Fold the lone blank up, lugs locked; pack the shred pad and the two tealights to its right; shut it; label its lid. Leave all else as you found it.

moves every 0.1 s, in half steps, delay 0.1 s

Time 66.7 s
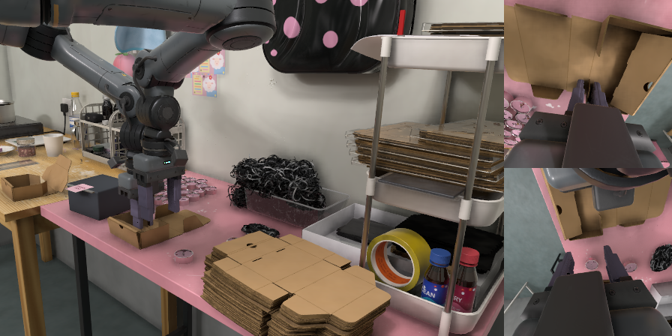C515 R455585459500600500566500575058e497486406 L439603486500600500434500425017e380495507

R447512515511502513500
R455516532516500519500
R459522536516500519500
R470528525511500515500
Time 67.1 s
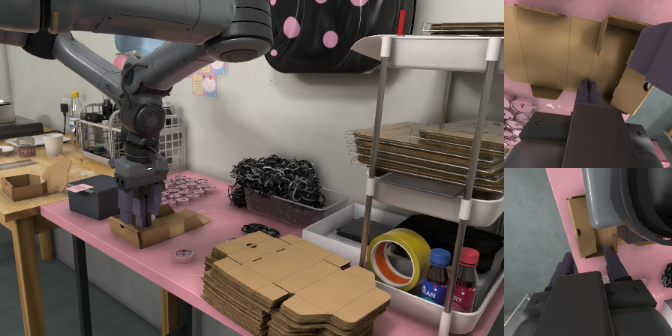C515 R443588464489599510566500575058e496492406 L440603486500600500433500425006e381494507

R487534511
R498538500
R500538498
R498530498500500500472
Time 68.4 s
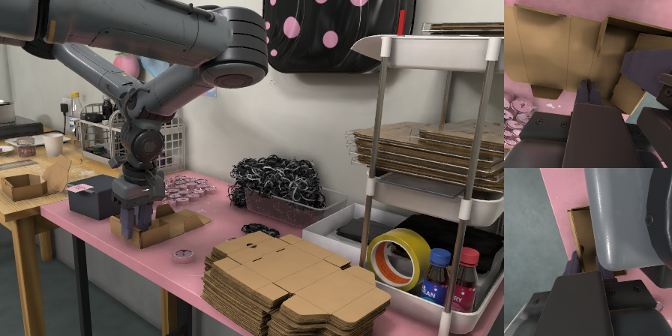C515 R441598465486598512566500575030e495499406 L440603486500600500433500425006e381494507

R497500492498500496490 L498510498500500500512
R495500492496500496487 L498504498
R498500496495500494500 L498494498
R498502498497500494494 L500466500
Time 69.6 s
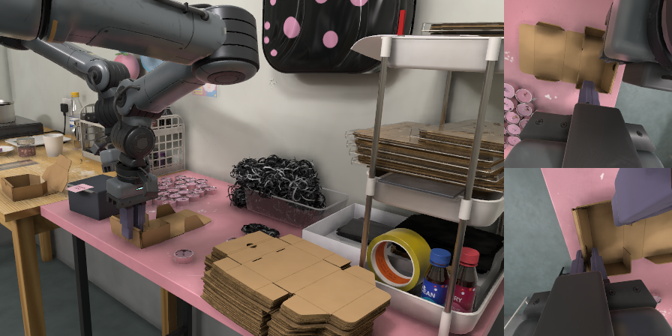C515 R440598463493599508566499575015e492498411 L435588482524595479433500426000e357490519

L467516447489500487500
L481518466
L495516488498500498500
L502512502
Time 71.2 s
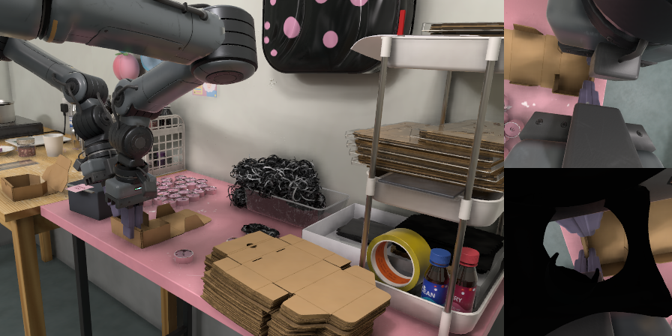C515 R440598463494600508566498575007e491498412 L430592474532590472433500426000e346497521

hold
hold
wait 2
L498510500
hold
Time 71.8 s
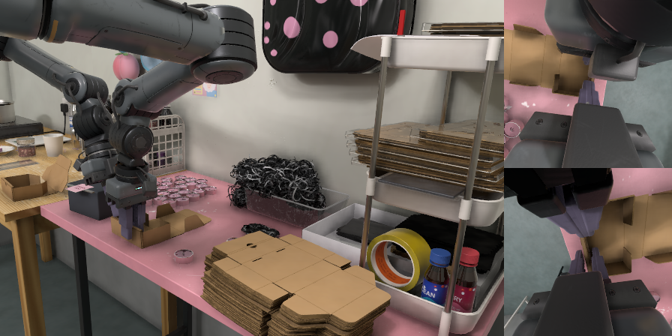C515 R440598464495600507566498575018e491498412 L430592474532590472433500426000e346497521

hold
L496502500
L494492503
L485482511
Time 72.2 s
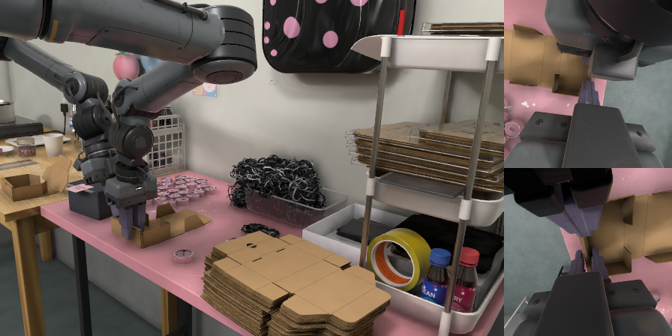C515 R440598463495600507566498575018e491498412 L429591474531591472433500426000e345496521

R498496500 L476474518e475474506
R500472500e502478502 L476476520505500506500
R502448500500500500540e508460499 L480480518511500513500
R520444504500500498540 L483480516513500515500
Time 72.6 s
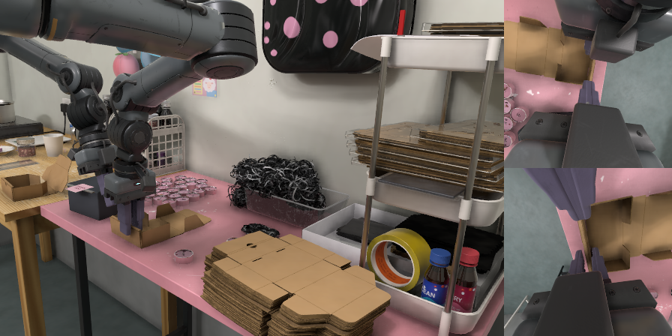C515 R440592463495600508566498575018e492494412 L424586478527593476433500426000e343490522

R537452509498500498540 L485480515513500515540
R562470518498500500540 L487478515513500515540
R589488524498500498540 L489476515513500515540
R601498524496498498500 L493474513513500515540
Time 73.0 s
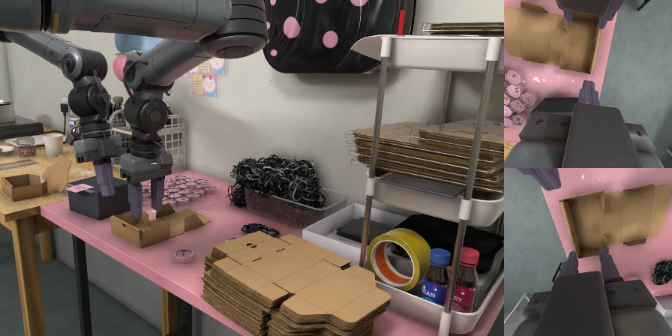C515 R450585466496600507566498575049e495489409 L422582481518597484433501426000e347486522

R601498526496498498500 L495472513514500517540
R599498527498498496500 L495472515511500515540
R601498526e504486500 L494472519511500515540
R599498527498500498500 L486474525511498515540
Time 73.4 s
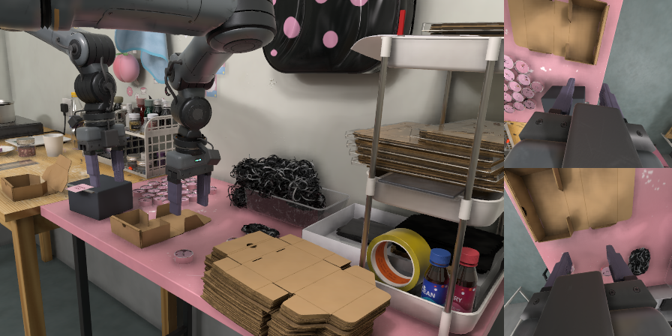C515 R472585472497600504565499576068e497487406 L420576484508599493433500426056e354479520

R601498526498500496500 L479476536511498511531
R599498527498498496500 L470486543507498507500
R597498527498498498500 L466496545
R599498527498498498500 L464500546500498502500
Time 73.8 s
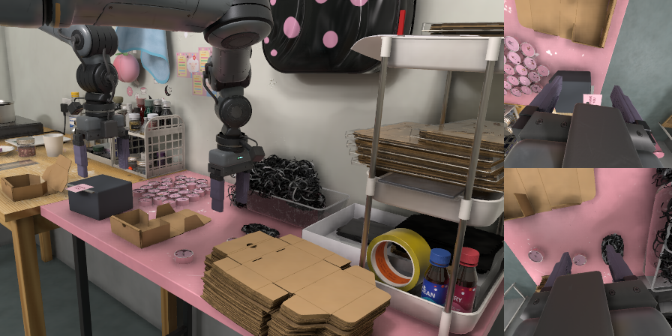C515 R494584478498600502565500576068e496485408 L415571492500600500434500425094e354474519

R595500523498500496500 L468500543500498500500e457492508
R558498515498500496500 L481500528
R519500506
hold
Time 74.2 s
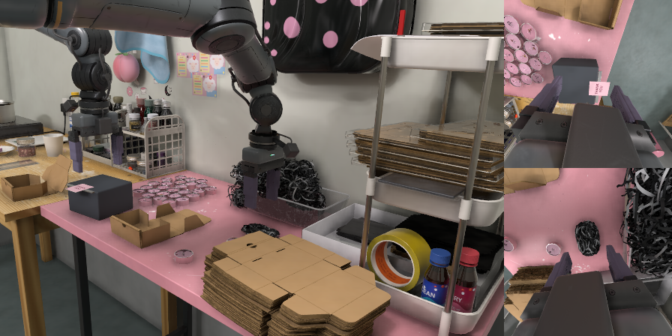C515 R510584482500600500564500577068e489487416 L410571500500600500435500424094e346473521

hold
hold
hold
hold
R500500502
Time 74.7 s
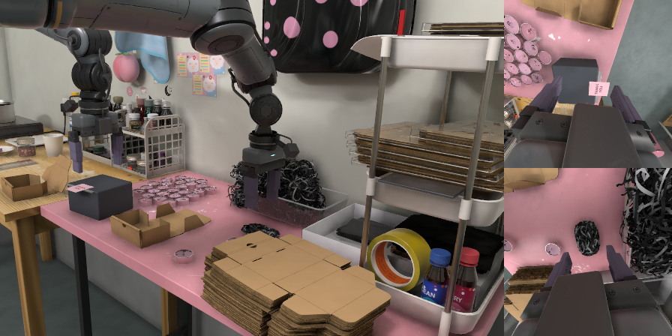C515 R510584482500600500564500577068e489487416 L410571499500600500435500424094e346473521

hold
hold
R500500498
hold
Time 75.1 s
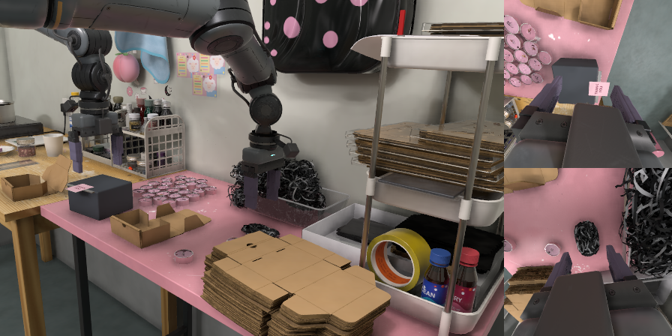C515 R510584482500600500564500577068e489487416 L410571499500600500435500424094e346473521

R500516500500500500503
R500546500
R498566498
R498564500
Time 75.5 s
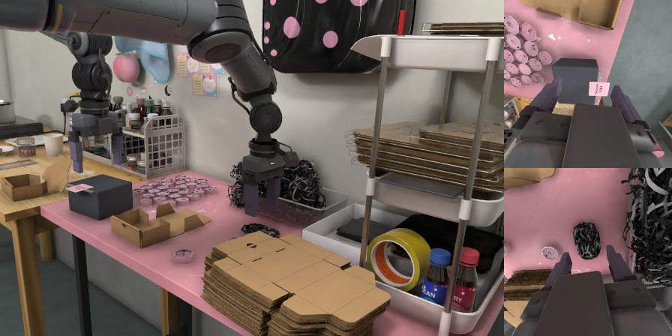C515 R510593481500600500564500577071e487493418 L410571499500600500435500424094e346473521

R500554502
R500544502500502500500
R500530500
hold
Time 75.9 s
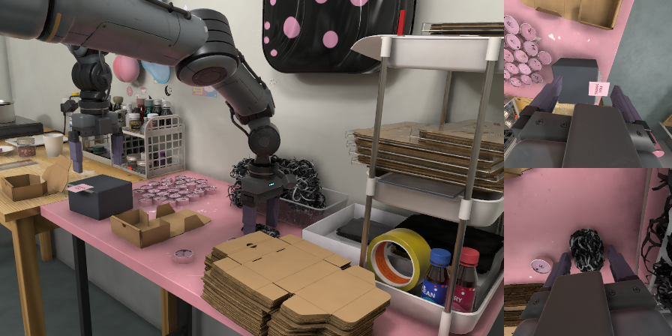C515 R510602482500600500565501576071e483499420 L410571499500600500435500424094e346473521

hold
R502500500502500500460
R500500500502500500460
R500500500500500500460
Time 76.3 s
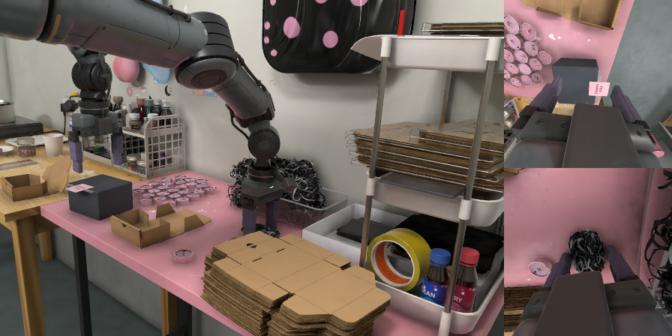C515 R510603482500600500565500576070e483500419 L410571499500600500435500424094e346473521

hold
R498500500500500500467
hold
hold
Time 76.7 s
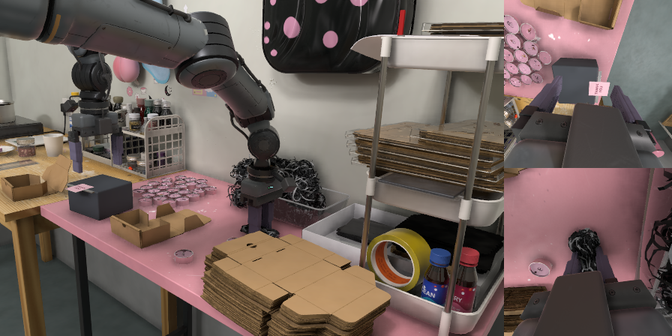C515 R510603482500600500565500576031e483500420 L410571499500600500435500424094e346473521

hold
hold
hold
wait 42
R502480500
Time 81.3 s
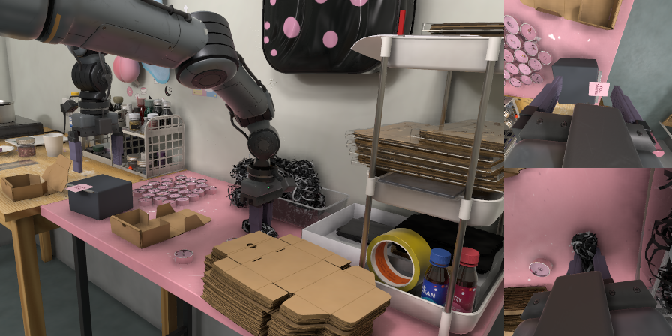C515 R510603482500600500565500576022e483500420 L410571499500600500435500424094e346473521

R502458500498498500500
R502434502e519448492
R492424501
R461436494
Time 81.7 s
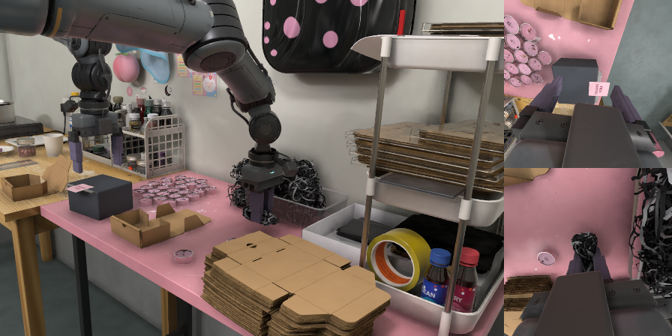C515 R510592482500600500564500577022e486494418 L410571499500600500435500424094e346473521

R427458491500502500500
R405482489
R396496488
R392502488
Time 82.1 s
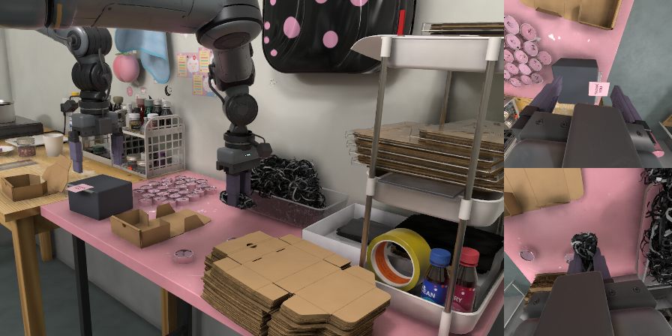C515 R490584480501600500565500576022e492486412 L410571499500600500435500424094e346474521

R394502488
R394502488500502502500e493500513
R394502488
R394500488
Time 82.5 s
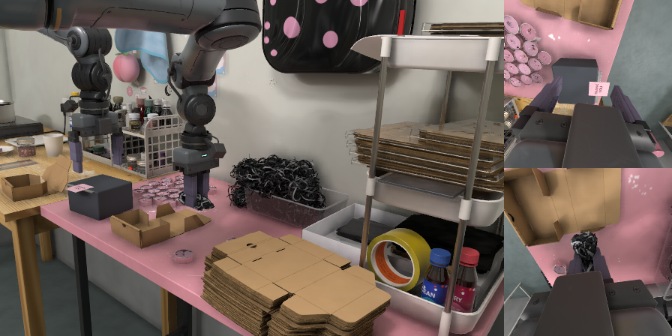C515 R470585477500600500565500576022e492486413 L410571499500600500435500424094e346474521

R394502488
R394502488
R400502487
R439502492
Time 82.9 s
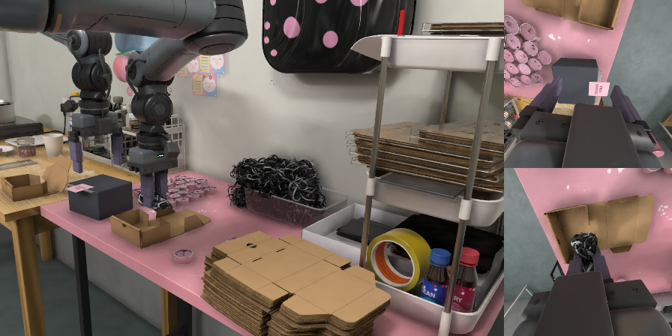C515 R444585474500600500566500576022e485489420 L410571499500600500435500424094e346474521

hold
R502500500498502500500
hold
hold
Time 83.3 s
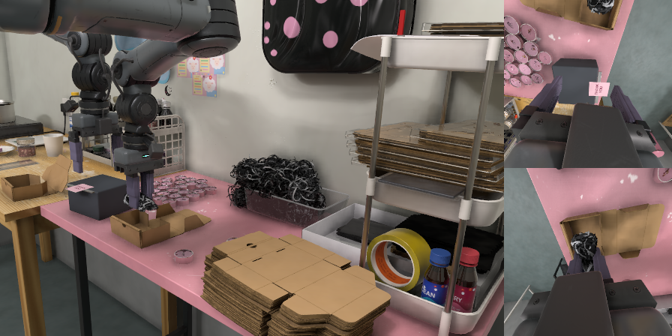C515 R442585474500600499566500575022e484489421 L410571499500600500435500424094e346474521

R500520500
R500538502502500500500
R498542502
R498538500
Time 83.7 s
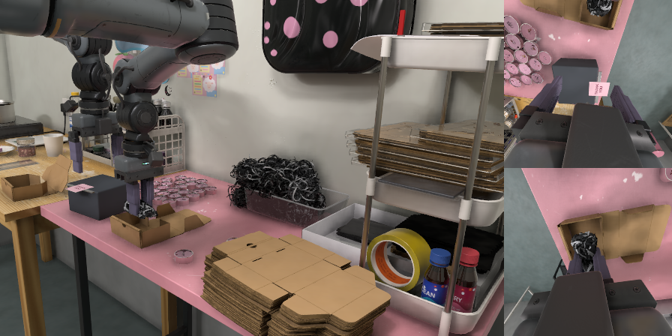C515 R442590474500600500566500575022e483492421 L410571499500600500435500424094e346474521

R500536500
R500536500e492516503
R500536500e492514503
R500532500500502500516
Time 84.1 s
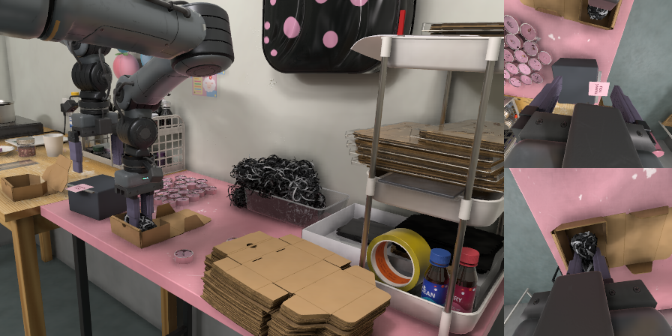C515 R442598474500600500566500575022e482497422 L410571499500600500435500424094e346473521

R500520500
hold
hold
hold
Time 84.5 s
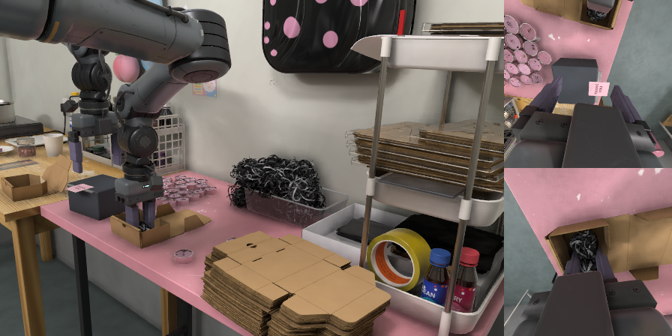C515 R442602474500600500567500574037e481499422 L410571499500600500435500424094e346473521

hold
hold
R500500500
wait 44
R500468500
R504438500500500500520
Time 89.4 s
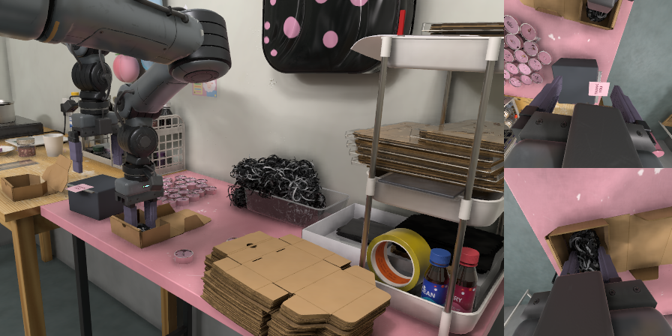C515 R442601474500600500567500574038e481499422 L410571499500600500435500424094e346473521

R520432496
R539444490
R567468486
R592490479e544480456
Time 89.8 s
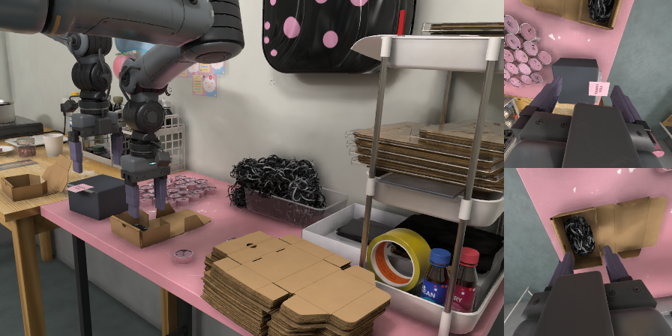C515 R450588472500600500567500574058e488490417 L410571499500600500435500424094e346473521

R604500478e544482452
R606500478
R604500478
R604500478
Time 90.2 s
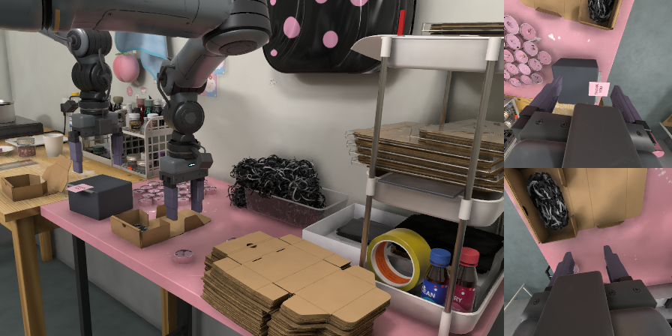C515 R470587468500600500567500574058e495488408 L410571499500600500435500424094e346474521

R604502478
R598506478
R573526483
R543544490e502518496
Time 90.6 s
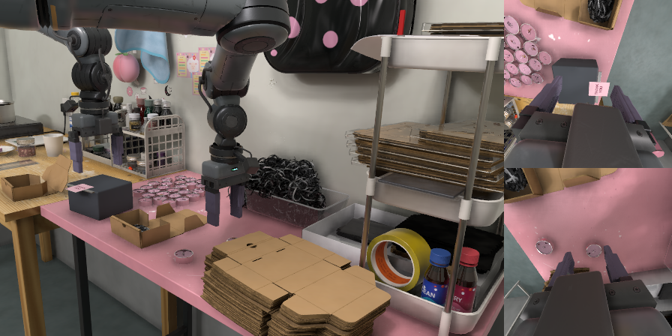C515 R492589463500600500567500574058e501487399 L410571499500600500435500424094e346473521

R516534496e496510504
hold
hold
hold
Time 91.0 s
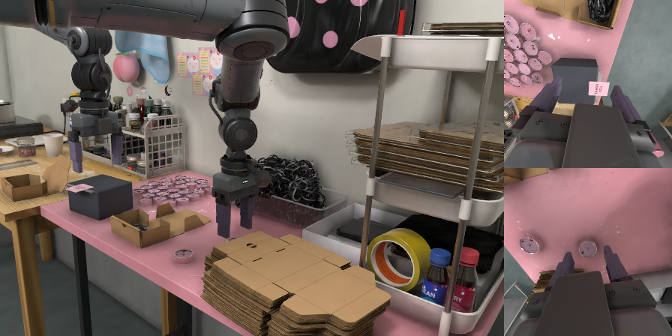C515 R496594463500600500567500574058e501489398 L410571499500600500435500424094e346473521

R500500498
hold
hold
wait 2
R500516500500500500497
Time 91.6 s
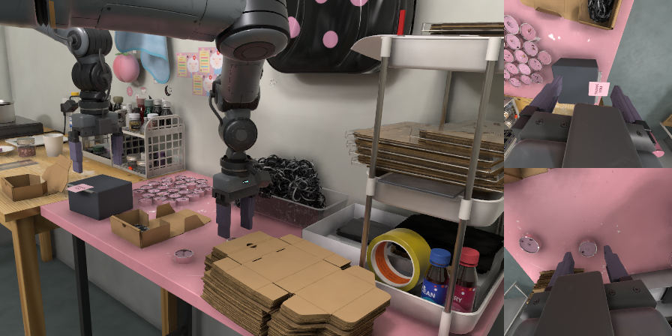C515 R496594462500600500567500574058e501489398 L410571499500600500435500424094e346473521

R500532500
R500536500
R500530500
R500518500500500500497
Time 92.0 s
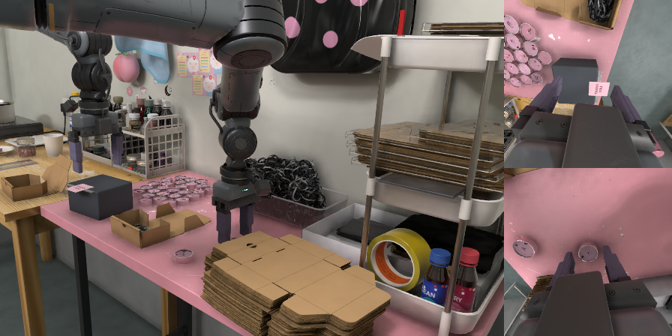C515 R496600462500600500567500574055e500493400 L410571499500600500435500424094e346473521

hold
hold
R500500500500500500497
hold
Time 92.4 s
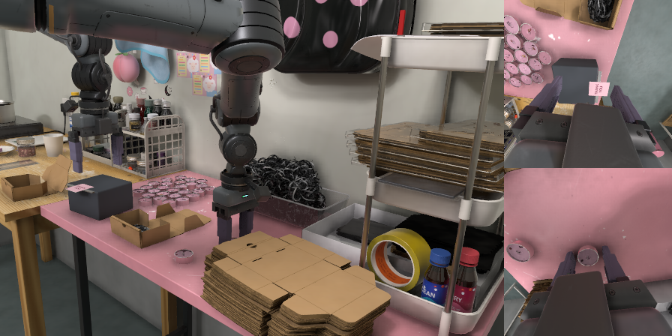C515 R496602462500600500567500574049e500494400 L410571499500600500435500424094e346473521

R500500500500500500497
hold
R500500500500498500497
hold
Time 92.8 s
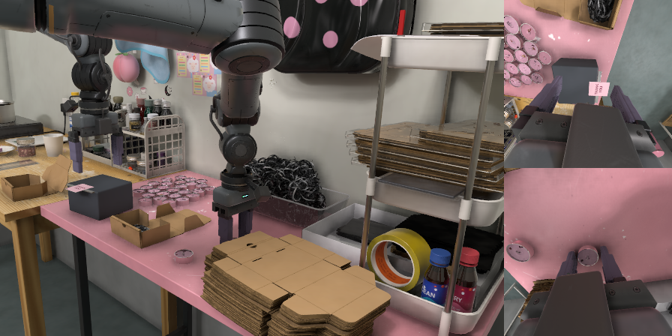C515 R496602462500600500567500575043e500494400 L410571499500600500435500424094e346473521

R500500500500500500497
hold
R500500500500500500497
hold
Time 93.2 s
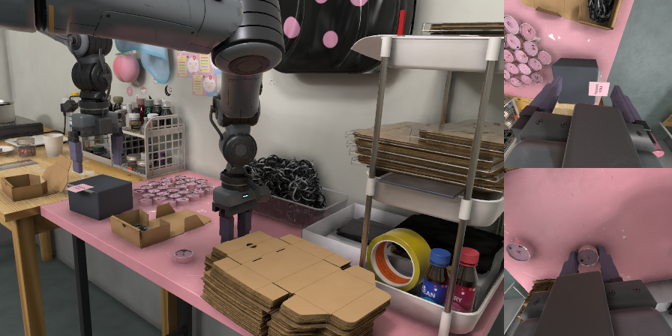C515 R496602462500600500566500575038e500494400 L410571499500600500435500424094e346473521

R500500500500500500497
hold
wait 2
R500466500
R496432500
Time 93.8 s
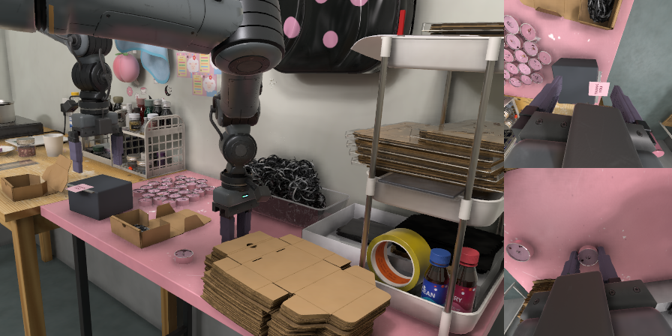C515 R495599462500600500566500575037e501492399 L410571499500600500435500424094e346473521

R480426506
R455444512
R425470519e486482523
R410492525e479496536
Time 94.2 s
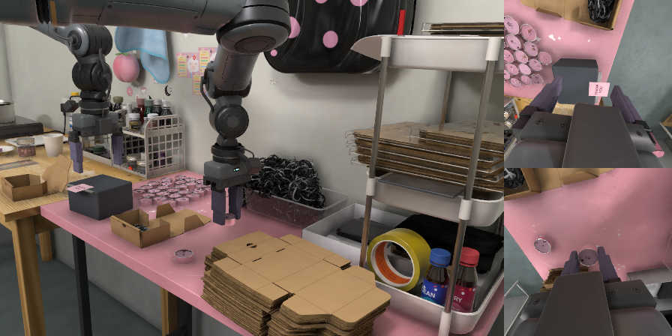C515 R489587464500600500566500575037e501487398 L410571499500600500435500424094e346473521

R406502523e474508545
R404504521e470508541
R404500527
R406504525
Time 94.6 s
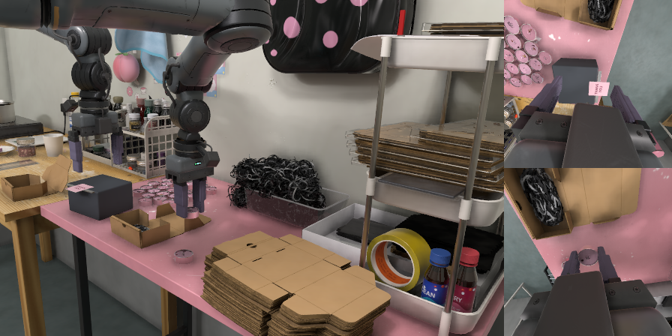C515 R468587470500600500566500575037e496487407 L410571499500600500435500424094e346473521

R404502525
R406504525
R406504525
R412502523
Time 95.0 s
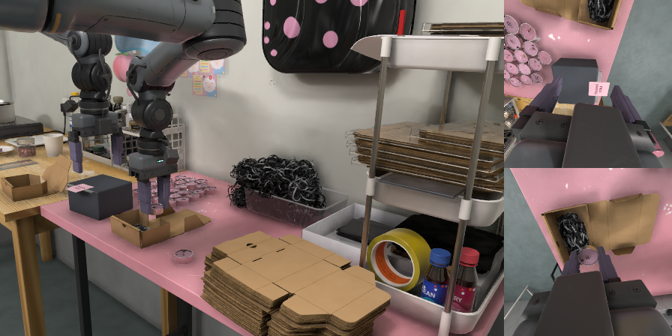C515 R445588476500600500566500575037e484491421 L410571499500600500435500424094e346473521

R445500513
R482500504
hold
R502500500
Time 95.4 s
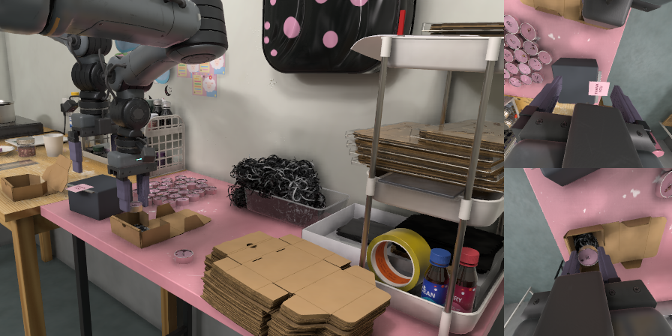C515 R437588478500600500566500575037e479492425 L410571499500600500435500424094e346473521

R500502502
R500516502
R502530500e496512500
R502534500e496514500
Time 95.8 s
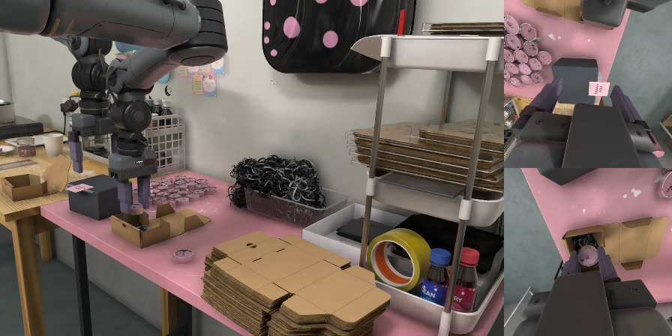C515 R438590478500600500566500575037e479493425 L410571499500600500435500424094e346473521

R500534500e494514503
R500534500
R500530500502500500505
R500520500
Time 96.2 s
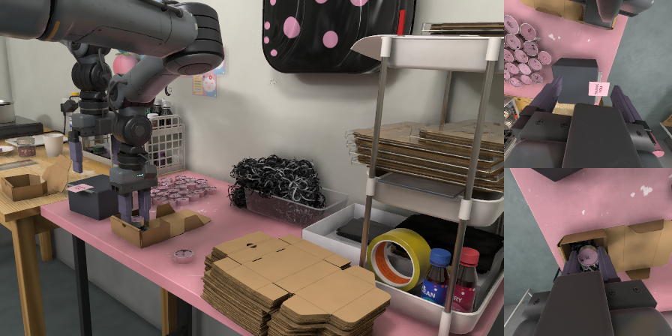C515 R438598478500600500566500575037e478496425 L410571499500600500435500424094e346473521

hold
hold
hold
hold
